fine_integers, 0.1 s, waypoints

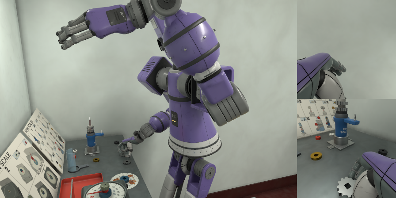R 211 -286 11, 47 14 -87, 28 -96 0, 24, tips 16 20 107, 17 73 107, 6 45 63, -10 43 56. L 507 246 677, 32 -86 -40, -93 -36 3, 96, tips 15 12 123, 21 -106 124, 4 -106 125, -13 -107 122. Base. Camera 638 832 648, -46 -85 -24, -88 48 -1
21097,-28592,1142,-29418,-4181,-7704,2380,1630,1999,10663,1655,7289,10723,634,4469,6317,-998,4280,5605,50717,24594,67662,18276,-12212,11693,9600,1506,1199,12308,2110,-10566,12424,396,-10619,12530,-1255,-10691,12154,0,0,0

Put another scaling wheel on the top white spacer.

23011,-28430,3422,-29375,-4195,-7762,860,1627,2299,10560,1655,6938,10622,632,4452,6320,-996,4283,5595,50693,24576,67657,18264,-12187,11706,9600,1504,1196,12309,2112,-10563,12425,395,-10616,12531,-1257,-10692,12153,-80,24,1
